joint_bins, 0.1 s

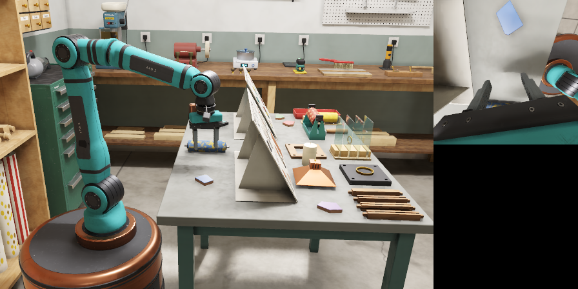R joints 40 -12 115 1 77 -127, 421 -300 89, 1 1 -100, -100 5 -1, 63. Base. Camera 1 -1573 600, 32 88 -36, 94 -34 2

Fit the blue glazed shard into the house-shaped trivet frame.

137 132 127 128 125 106 147 128 128 128
